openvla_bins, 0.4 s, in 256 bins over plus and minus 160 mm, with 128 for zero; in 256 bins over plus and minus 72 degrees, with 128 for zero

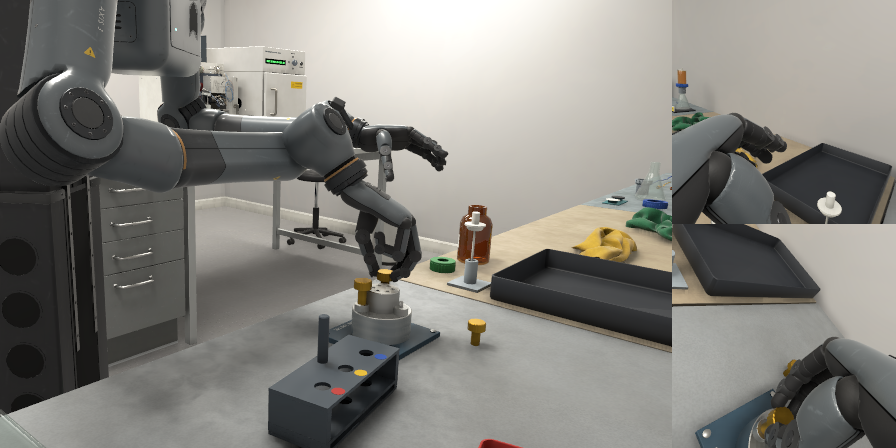R 73 66 849, -4 98 21, 98 7 -17, 14, tips 17 32 122, 25 62 124, 6 64 124, -13 40 62. L 157 -116 1131, 43 77 -47, -90 35 -25, 96, tips 17 13 122, 29 -106 123, 6 -107 125, -18 -107 121. Base. Camera 337, 4 -98 -21

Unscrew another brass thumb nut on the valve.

126 128 128 132 45 111 0 124 110 143 129 138 134 128 138 134 128 128 125 128 128 128 128 128 128 255 128 128 128 128 128 128 128 128 128 128 128 128 128 128 128
